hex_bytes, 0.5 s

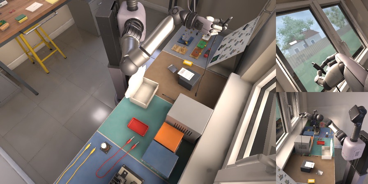R 321 395 522, 100 4 1, 1 -12 -99, 3, tips 14 28 91, 15 48 91, 6 38 53, -8 37 46. Base. Camera 1003, -4 86 51, 100 4 0

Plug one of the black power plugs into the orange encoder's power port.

86A570A868D18137E8FFF8008008008008008008008008008008008006EF6AE731
